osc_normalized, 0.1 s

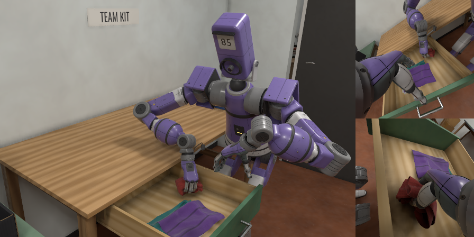R 293 -102 689, -13 -14 -98, 68 71 -20, 8, tips 14 31 124, 21 54 125, 3 54 126, -13 51 122. L 406 145 922, -9 6 -99, 2 100 6, 96, tips 15 12 123, 21 -104 125, 4 -106 126, -13 -106 121. Base. Camera 1351 531 1491, -78 -53 -35, -57 82 3

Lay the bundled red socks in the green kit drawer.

[-0.002, 0.000, -0.006, 0.000, 0.000, 0.000, 1.00, 0.000, 0.000, 0.000, 0.000, 0.000, 0.000, 0.000, 0.000, 0.000, 0.000, 0.000, 0.000, 0.000, 0.000, 0.000, 0.000, 0.000, 0.000, -1.00, 0.000, 0.000, 0.000, 0.000, 0.000, 0.000, 0.000, 0.000, 0.000, 0.000, 0.000, 0.000, 0.000, 0.000, 0.000]
